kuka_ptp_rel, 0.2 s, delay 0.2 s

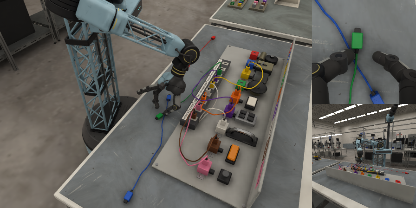R joints 90 73 65 115 -92 83 -127, 416 -455 30, -30 -26 -92, -84 52 13, 31, tips 0 -29 176, 30 125 157, 0 25 178, -30 125 156. Torso joints 634. Base. Camera 528 -1200 773, -13 71 -69, 98 18 0

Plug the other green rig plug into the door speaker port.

PTP_REL {A1 -0.52, A2 0.06, A3 -0.12, A4 -0.94, A5 0.21, A6 -0.04, A7 -0.46}
GRIP(30.7)
